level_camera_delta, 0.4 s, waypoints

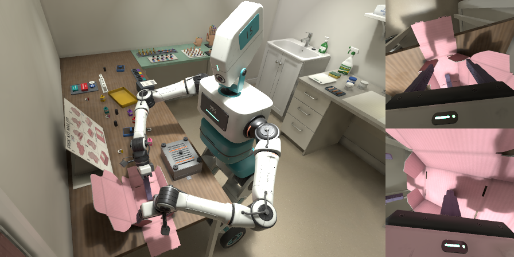R -154 937 609, 19 86 -48, -36 51 78, 0. L -114 856 469, -27 92 27, -91 -16 -37, 104. Base. Camera 953, 3 64 77, 100 -5 0

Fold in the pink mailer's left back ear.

R504514503503500499500 L506503514490496477512 B500500500
